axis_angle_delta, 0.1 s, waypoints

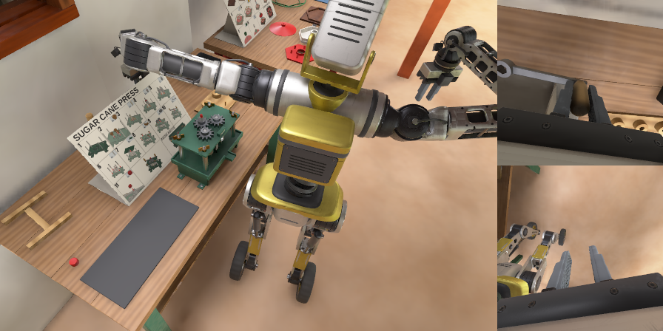R 331 -319 308, 0 0 -100, 43 -90 0, 30. L 211 694 146, 1 0 -100, 96 -29 1, 23. Base. Camera -652 20 975, 60 15 -79, 30 -95 5

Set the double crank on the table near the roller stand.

right position: 0.0 0.0 -0.1; rotation: 0.68 0.48 -0.55 0.6
left position: 2.8 -2.3 4.0; rotation: -0.23 0.26 -0.94 0.6; gripper: 0.0
base: 0.0 0.0 0.0
